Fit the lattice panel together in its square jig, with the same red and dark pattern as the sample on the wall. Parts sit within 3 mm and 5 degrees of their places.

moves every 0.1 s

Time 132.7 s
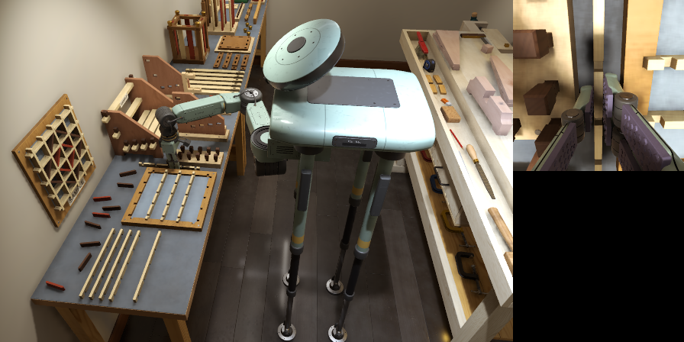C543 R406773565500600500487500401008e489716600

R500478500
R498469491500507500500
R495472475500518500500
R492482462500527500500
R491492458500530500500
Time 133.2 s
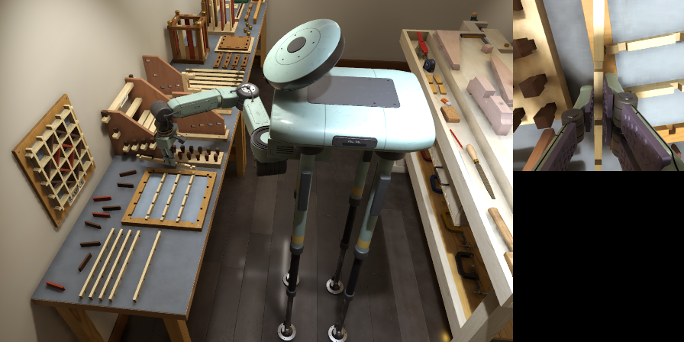C543 R404762558500600501471500404008e484709598

R490498457499531500500
R488500459499531500500
R486500461499531500500
R484500464500531500500
R481500466500532500500
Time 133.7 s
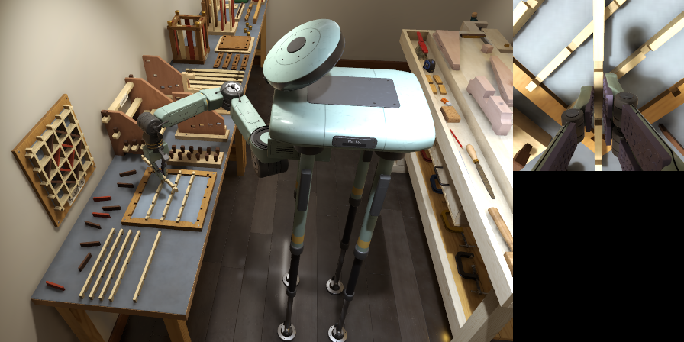C543 R397761535500600500422500438008e468704591

R478500468500532500500
R476500471499531501500
R474500473500531501500
R473500475500530501500
R475501478500527501500
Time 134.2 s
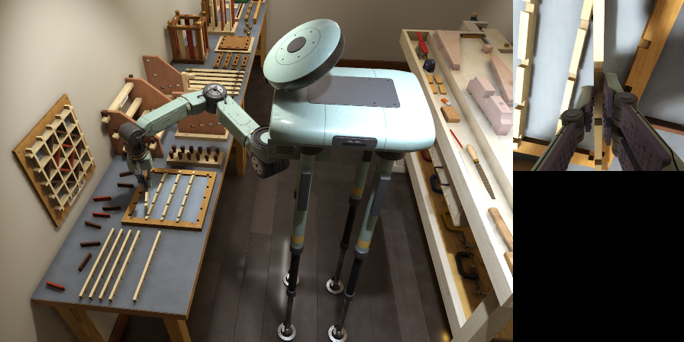C543 R386761521501600500401501484008e452700580

R480504484500521501500
R487507489500514501500
R494507495500507500500
hold
R500500500
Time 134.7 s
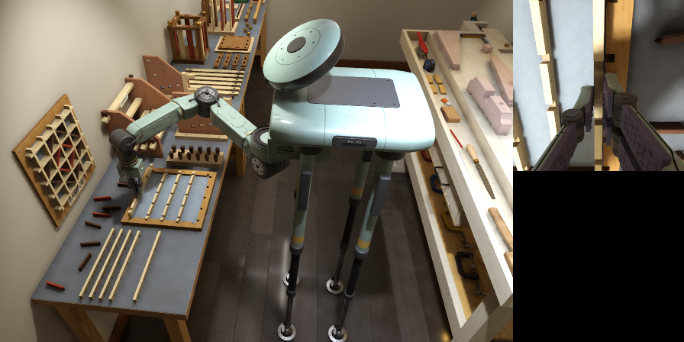C543 R379763515500600500401500511008e447700575

R500500500
hold
R500503501
R499508501
R498512501
R499512501
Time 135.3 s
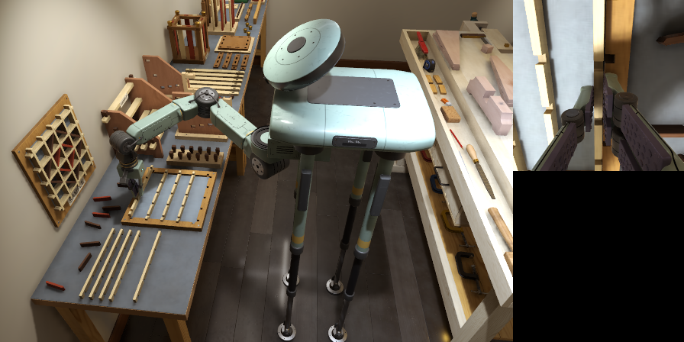C543 R378766516500600500401500511008e446702575

R501508500
R503503500
R503503499
R502503497
R500501496499500500500
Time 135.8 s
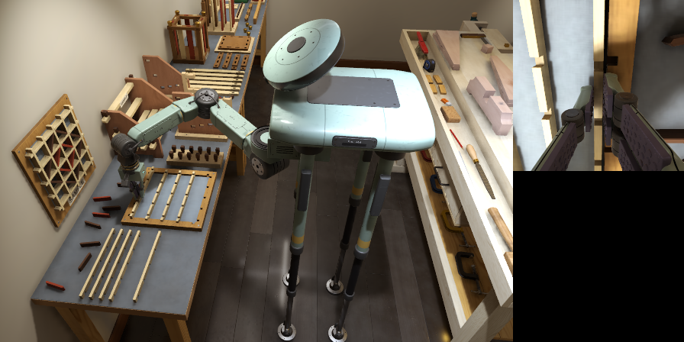C543 R379768515500600501401500511008e446702575

R498501498
R497502499
R498503499
R499505499
R499506499
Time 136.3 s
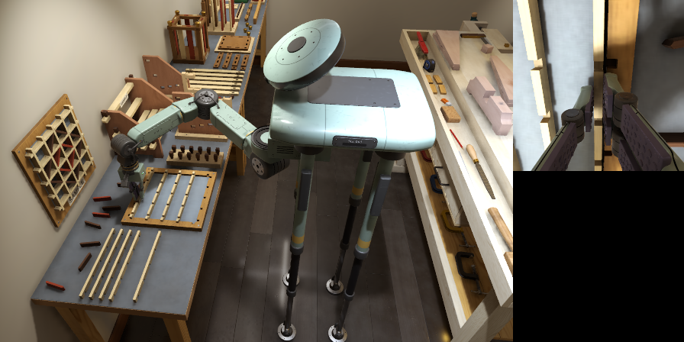C543 R379769515500600500401500511008e446703575

R499505499
hold
hold
R500500500500500500500
hold
hold
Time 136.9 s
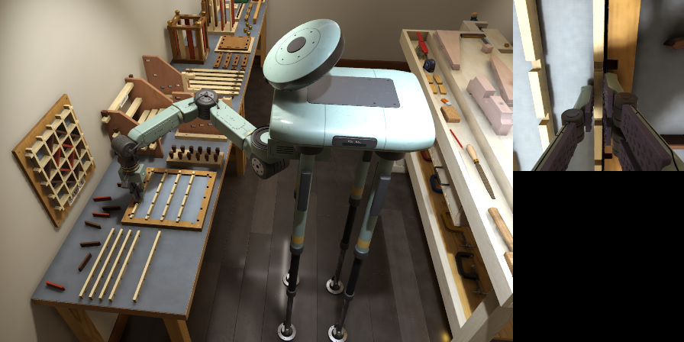C543 R379770515500600500401500511008e446704575

hold
R500500500500500500510
hold
hold
hold
R500495501
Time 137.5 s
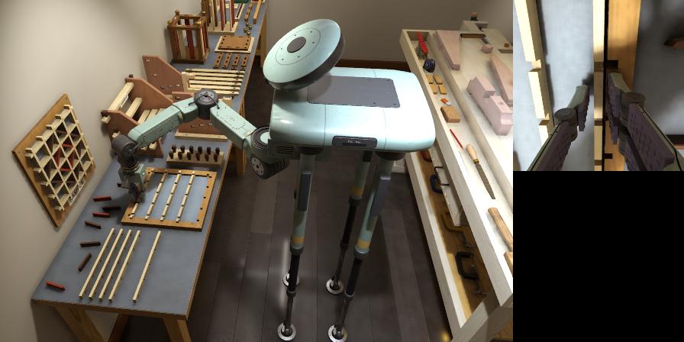C543 R379770515500600500401500511018e446704575

R502482504
R507471513
R517467530500499500500
R525470544500498500500
R530472551500498500500
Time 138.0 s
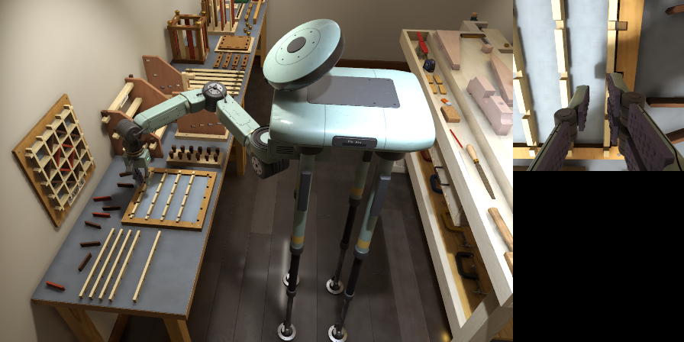C543 R385757526500600500400500510018e456697582

R531473552500498500500
R531474552500497499500
R530474552500497499500
R530475551
R531474552500498499500
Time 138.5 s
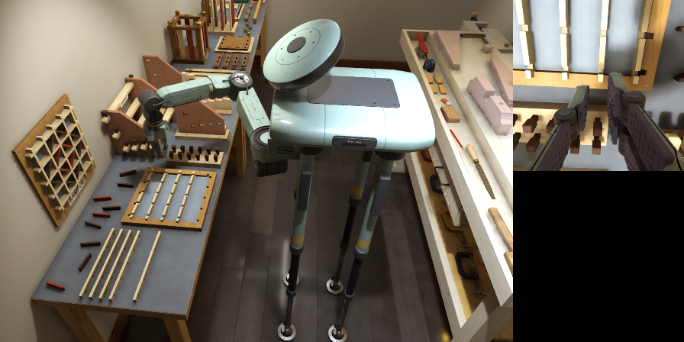C543 R400743552499600500400499506018e481693593

R530474551500497499500
R529474552
R529474552501498500500
R530474552501498500500
R530474552500497499500
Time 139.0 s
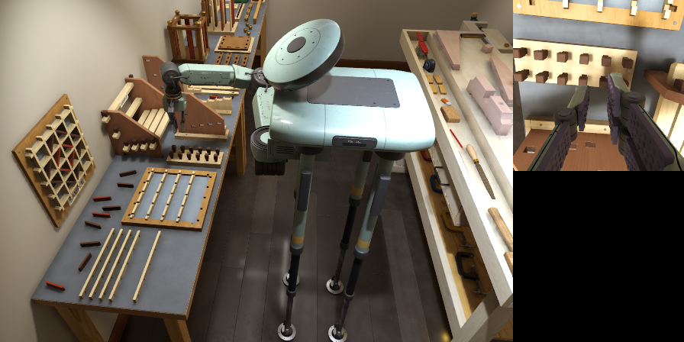C543 R416730579499600500400499502018e502692596

R529476553500497499500
R528477554e528484494
R526478555501498500500e524481492
R524479555501497500500e515488494
R522483557501497499500
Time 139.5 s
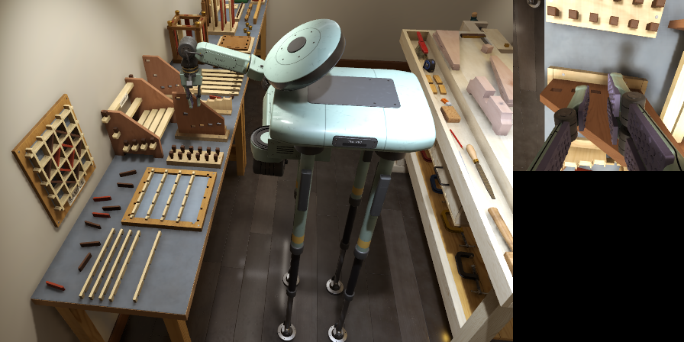C543 R429719604499600499400499498018e515687594

R519486560501497499500
R516489562501497500500
R512494564501497500500
R508497563501497500500
R505500558501497499500
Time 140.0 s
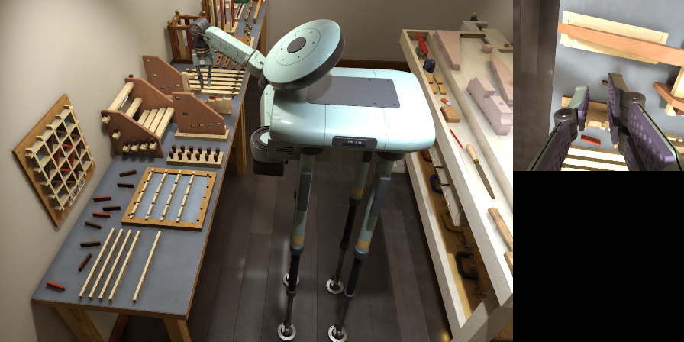C543 R438713635500600499400500492018e509687595

R503500549
R501500535501499500500
R501500523501499500500
hold
R498501503
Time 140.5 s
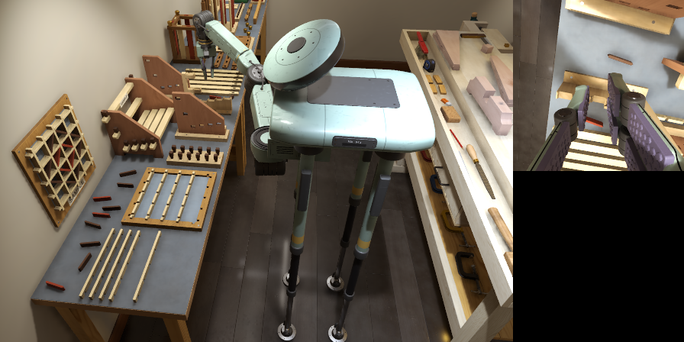C543 R440713654500600499401500489018e496687594

hold
R499501500501500500500
hold
hold
hold
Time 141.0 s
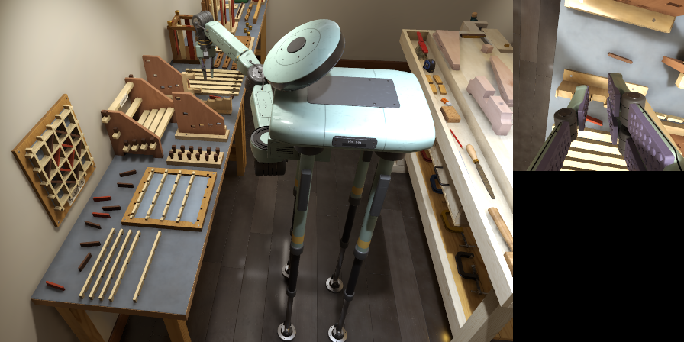C543 R440713654500600500401500489018e497687594

B500497500
B500493500
B501488500
B501485500
B502481500
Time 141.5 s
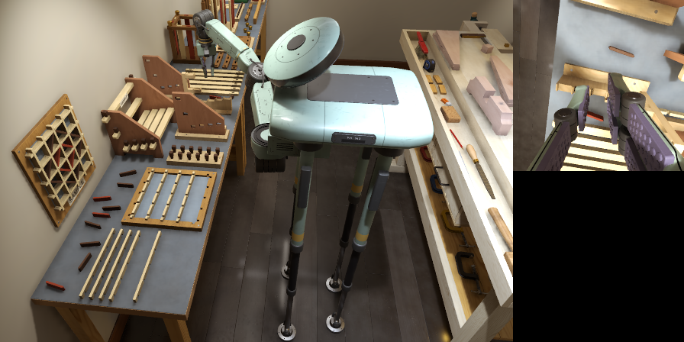C543 R440713659500600500401500489018e497687598

B502477500
B502473500
B502470500
B502467500
B503464500
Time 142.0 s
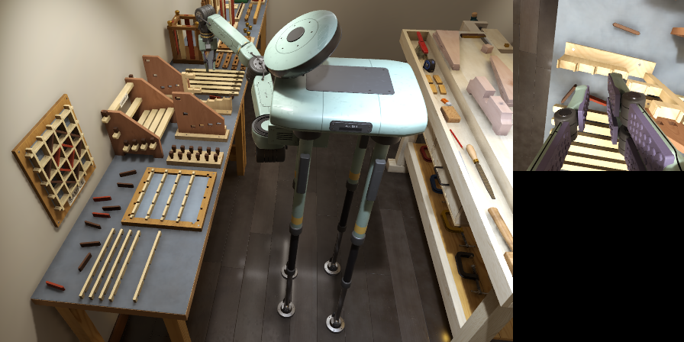C543 R440713674500600500401500489018e498687612

B503461500
B503459499
B503458499
B503457500
B503455500
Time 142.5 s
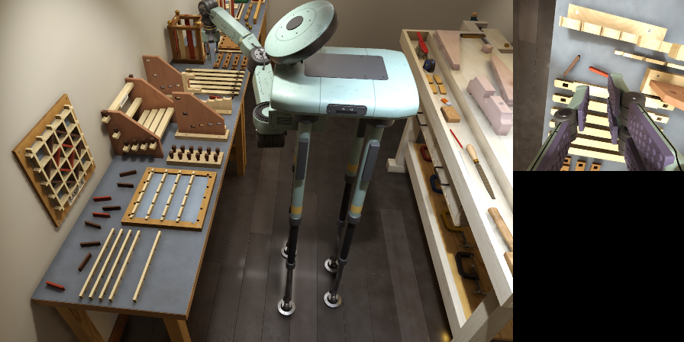C543 R442713694500600500401500489018e499687634

R500500500 B503453500
B504452500
B504454500
B503454500
B503454500
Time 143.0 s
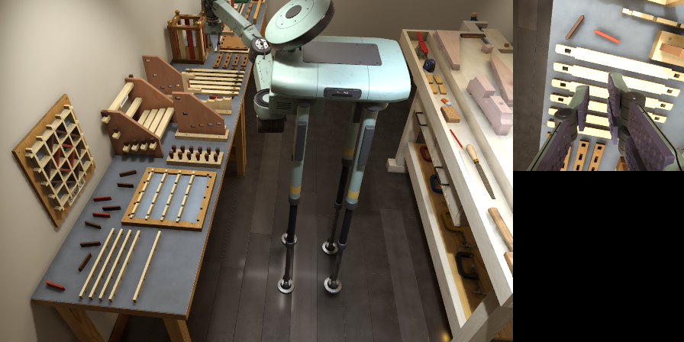C543 R442713718500600500401500489018e500687658

B503455500
B503456500
B503458500
B503461499
B503463499
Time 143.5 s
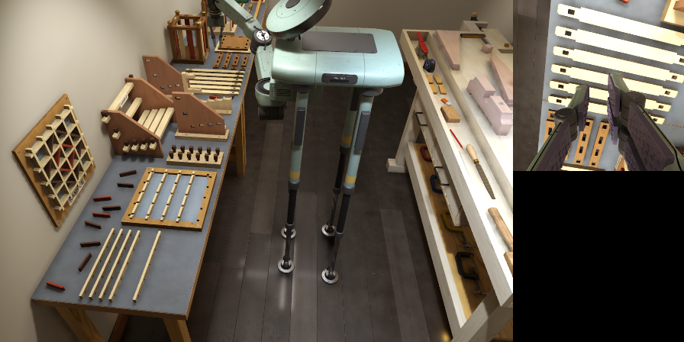C543 R444713742500600500401500489018e501687680

B503466500
B502468500
B502472500
B502476500
B502480500
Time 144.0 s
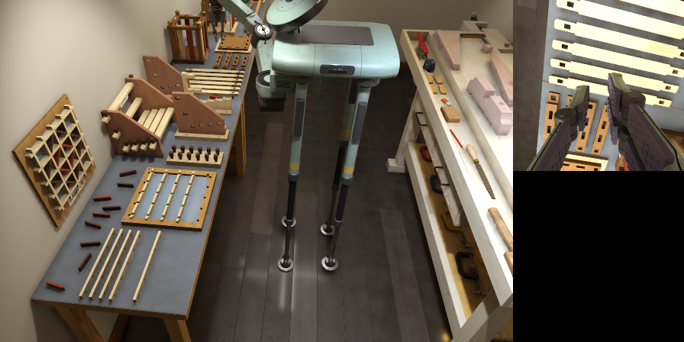C543 R445713756500600500401500489018e502687696

B501483500
B501487500
B500491500
hold
hold
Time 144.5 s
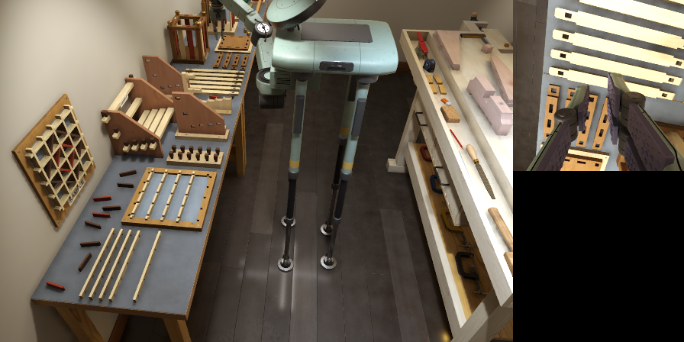C543 R445713762500600500401500489018e502687702

hold
hold
hold
hold
hold
R491503487500508500497
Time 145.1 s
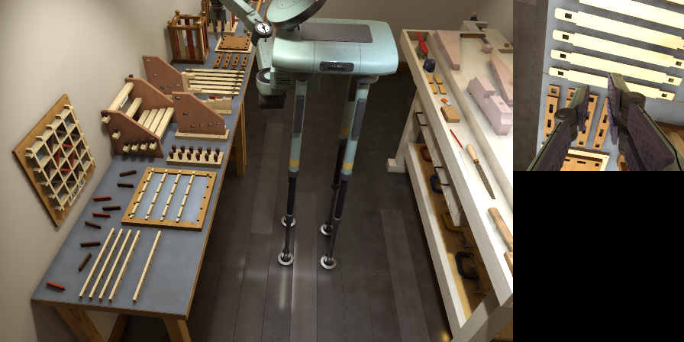C543 R445713762500600500400500490018e502687702

R481506472500517500500
R472508458501526500500
R468509452501531500500
R465511448500533500500
R464511449500533501500
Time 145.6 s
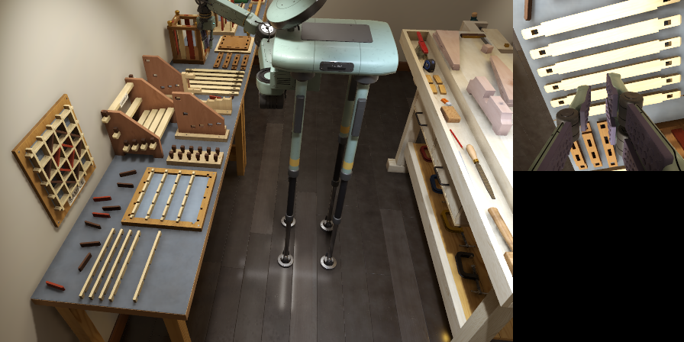C543 R429718739501600502408500539015e506688702

R463511449500533501500
R464511450500534501500
R464512452500534501500
R464512455500533501500
R463512457500534501500
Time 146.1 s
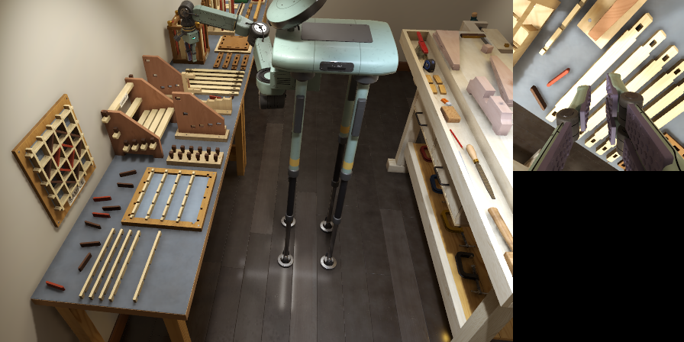C543 R411724715501600503445498584015e498687701

R463513459500534501500
R464513464501534502500
R464514467501534502500
R466517470500531502500
R471521475500526501500
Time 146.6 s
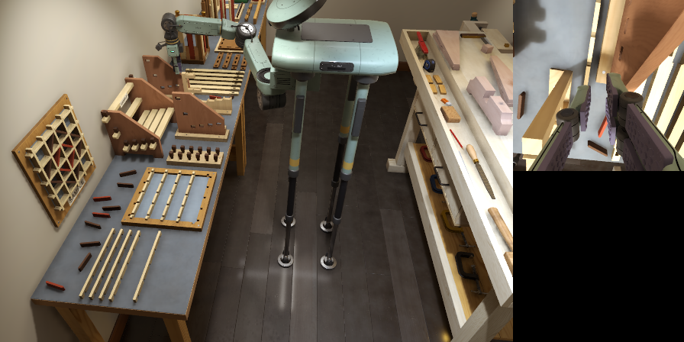C543 R393732697501600504499496600015e483685696

R481522485500518501500
R491519493500509501500
R498512499500503501500
hold
hold
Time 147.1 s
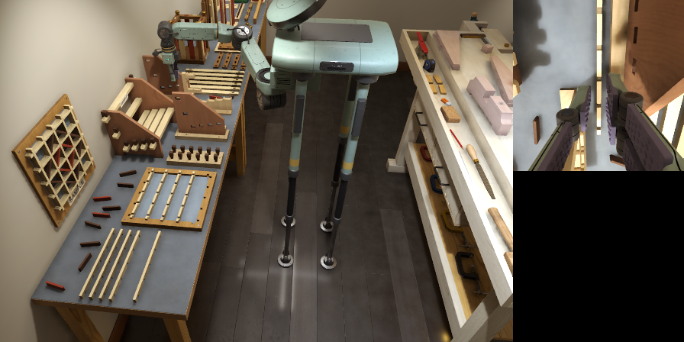C543 R389738695500600504511496599015e479688696

hold
R500511501
R500523501499500500500
R501534502
R500539502498500500500
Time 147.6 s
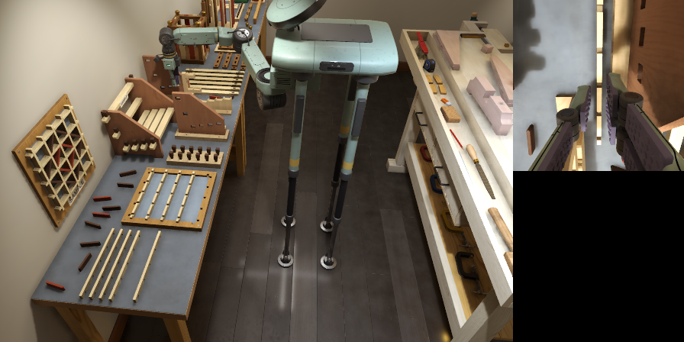C543 R389748695500600503511497599015e479692697

R501542502
R500542502
R500541502499500501500
R500538502
R501530501499500500500
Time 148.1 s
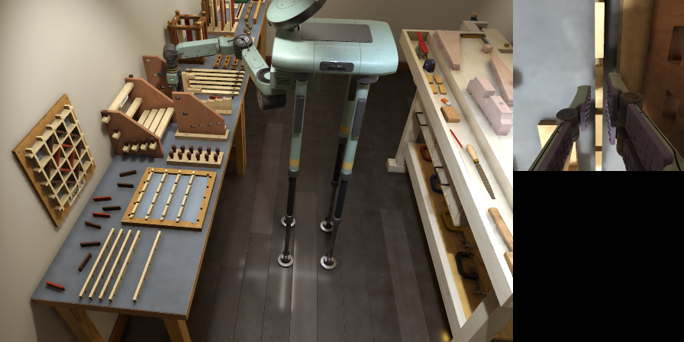C543 R389769696500600501511499599015e480702701

R500520500
R500510500
hold
hold
hold
R500500500500500500485
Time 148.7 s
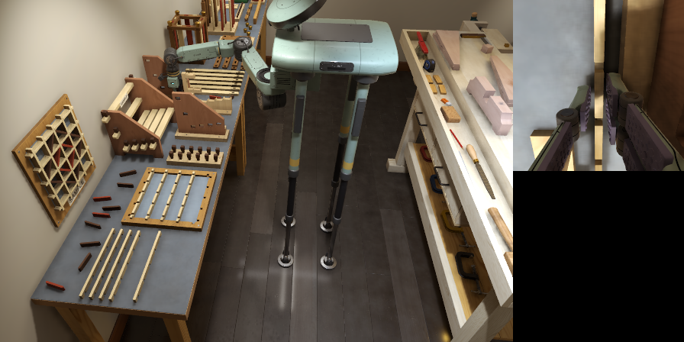C543 R389773696500600500511500599015e479705701

hold
hold
hold
hold
hold
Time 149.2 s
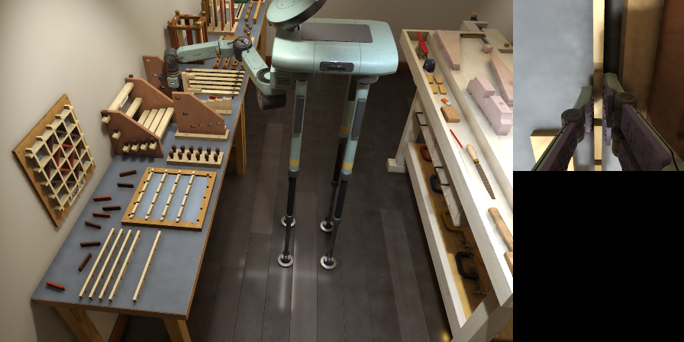C543 R389773696500600500511500599008e479705701

R500491500
R500474500
R500455500
R500442500
R500435500
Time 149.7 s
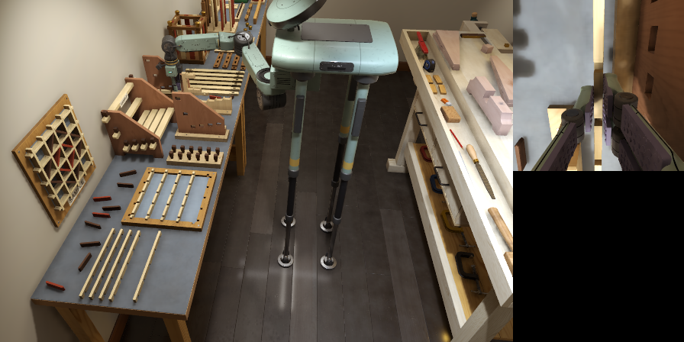C543 R389753696500600500511500599008e480697700

R500433500
R501434498500499500500
R502436494500498500500
R506437484500495500500
R512445472500490499500
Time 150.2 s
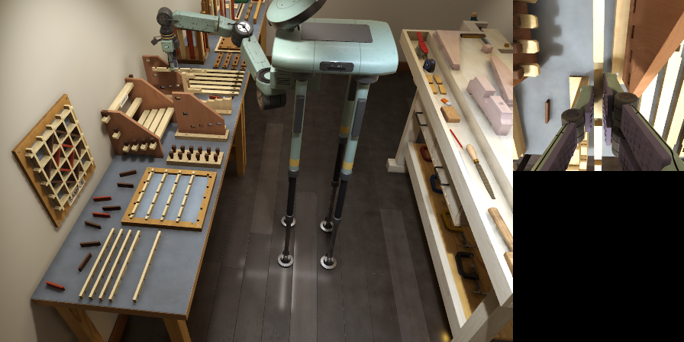C543 R391720692499600500507500600008e479682693

R517458459500485499500
R521470448500482499500
R524484442499480499500e509497502
R525493440499479499500e504506505
R526497438499478500500e502506504
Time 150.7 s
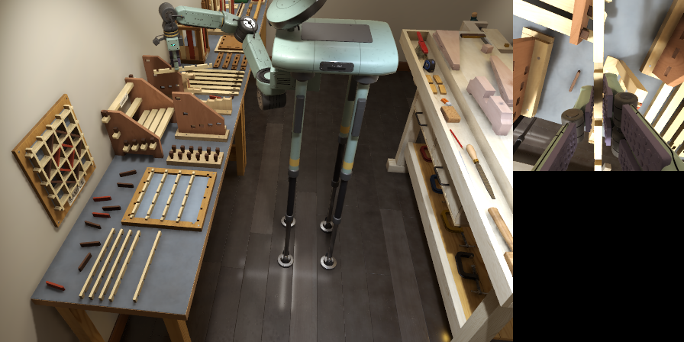C543 R401709667499600501476499597008e483676691

R525498439499479499500
R525498438499479499500
R526499436499478499500
R526500437499478499500
R524500438499479499500
